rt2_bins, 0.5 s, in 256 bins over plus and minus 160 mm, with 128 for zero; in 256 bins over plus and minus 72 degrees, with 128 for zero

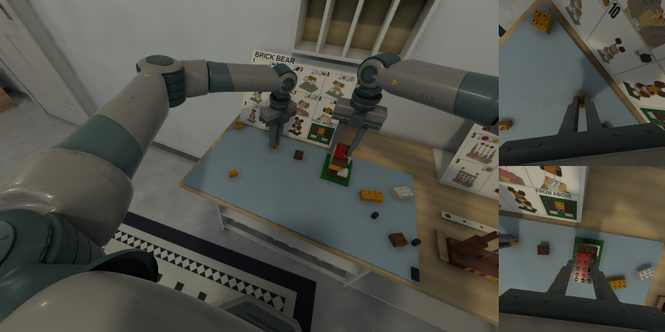R 693 -29 106, 0 0 -100, 2 -100 0, 44. L 711 206 29, -1 0 -100, 85 -52 -1, 14. Camera 126 34 576, 59 29 -75, 43 -90 0

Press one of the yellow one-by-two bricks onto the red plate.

0 128 128 135 128 128 128 168 128 128 128 128 128 128 254
